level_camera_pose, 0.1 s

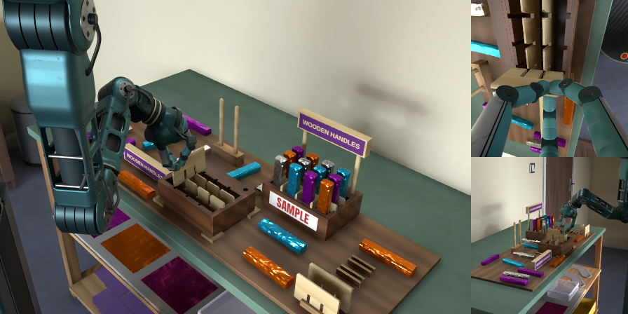R -126 681 1015, 18 96 20, -94 22 -25, 2, tips 0 -7 151, 6 4 152, -12 7 152. Base. Camera 834, 1 55 84, 100 -2 0
R468670504518596520406522475002t500500500i500500500m500500500 B500500500

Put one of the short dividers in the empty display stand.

R468671504518596520406523475000t498508496i486500493m519488487
